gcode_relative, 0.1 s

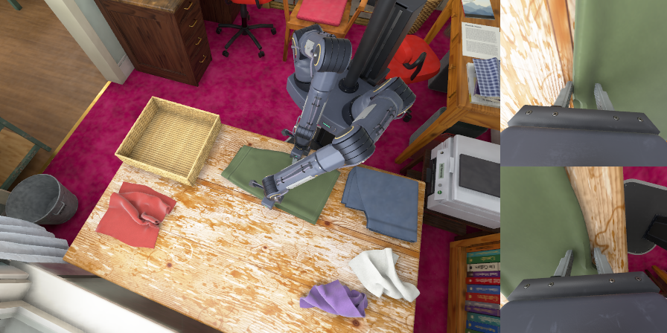R 330 50 775, 7 3 -100, -95 -30 -8, 40. L 560 118 774, -7 -2 -100, -95 -29 7, 42. Base. Camera 814 311 1837, -25 -33 -91, -74 67 -4

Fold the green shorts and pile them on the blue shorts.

T1 G91 G1 X1.3 Y0.4 Z0.0 A0.1 B-0.1 C0.0 S37.5
T2 G91 G1 X-1.1 Y-0.4 Z0.0 A-0.2 B0.4 C0.0 S39.4
